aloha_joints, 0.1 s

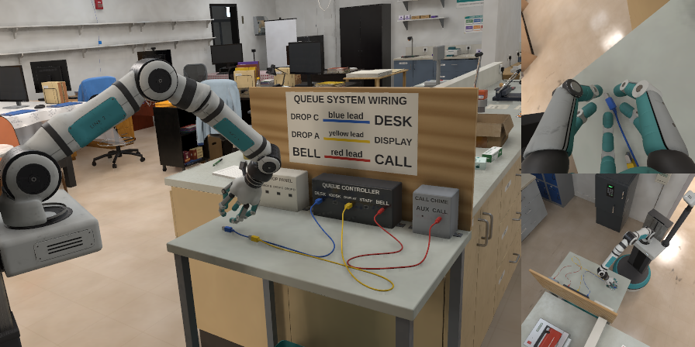R joints 3 54 81 40 68 45, 632 122 924, -21 61 -76, 25 -72 -64, 39, tips 0 -27 146, 26 -9 147, 16 22 147, -16 22 147, -26 -9 147. Torso joints 736. Base. Camera -87 -1171 1467, 52 81 -28, 82 -56 -7
[0.052, 0.951, 1.407, 0.701, 1.189, 0.777, 0.25, 0.000, -0.027, 0.146, 0.026, -0.009, 0.147, 0.016, 0.022, 0.147, -0.016, 0.022, 0.147, -0.026, -0.009, 0.147, 0.736, 0.000, 0.000, 0.000]

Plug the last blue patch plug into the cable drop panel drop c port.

[0.052, 0.953, 1.414, 0.704, 1.181, 0.771, 0.25, 0.000, -0.028, 0.146, 0.026, -0.009, 0.147, 0.016, 0.022, 0.147, -0.016, 0.023, 0.147, -0.027, -0.009, 0.147, 0.736, 0.000, 0.000, 0.000]
